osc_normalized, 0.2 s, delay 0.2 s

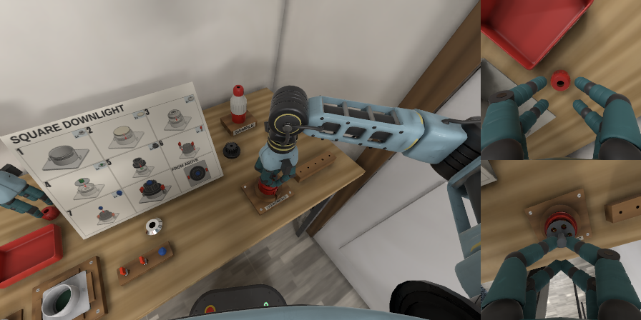R 400 -123 873, 0 -1 -100, 13 -99 1, 6, tips 19 -10 130, 19 12 131, -19 5 130, -19 -5 130. L 406 517 824, 0 0 -100, 33 94 0, 35, tips 18 26 131, 19 -26 131, -19 -26 131, -19 26 131. Base. Head -6 53. Camera 127 -6 1323, 60 -6 -80, -10 -99 0

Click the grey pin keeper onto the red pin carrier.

[-0.002, -0.001, -0.043, 0.000, 0.000, 0.000, 1.00, 0.000, 0.000, 0.000, 0.000, 0.000, 0.000, 0.000, 0.000, 0.000, 0.000, 0.000, 0.000, 0.000, 0.000, 0.000, 0.000, 0.000, 0.000, 0.37, 0.000, 0.000, 0.000, 0.000, 0.000, 0.000, 0.000, 0.000, 0.000, 0.000, 0.000, 0.000, 0.000, 0.000, 0.000, 0.000, 0.000]
